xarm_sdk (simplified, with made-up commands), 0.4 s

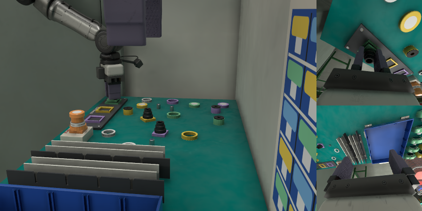R 385 -229 280, 0 0 -100, 0 -100 0, 94. L 156 391 37, 0 0 -100, 53 -85 0, 28. Base. Camera 467 -595 302, -15 95 -29, 99 16 -1
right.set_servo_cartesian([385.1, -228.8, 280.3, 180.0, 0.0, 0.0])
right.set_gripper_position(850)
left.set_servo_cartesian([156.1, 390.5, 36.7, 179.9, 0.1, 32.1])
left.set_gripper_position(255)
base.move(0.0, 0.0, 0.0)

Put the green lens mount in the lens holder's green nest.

right.set_servo_cartesian([385.1, -228.7, 280.3, 180.0, 0.0, 0.0])
left.set_servo_cartesian([156.5, 391.9, 32.8, 179.9, 0.0, 33.1])
left.set_gripper_position(172)
base.move(-0.1, 0.0, 0.0)
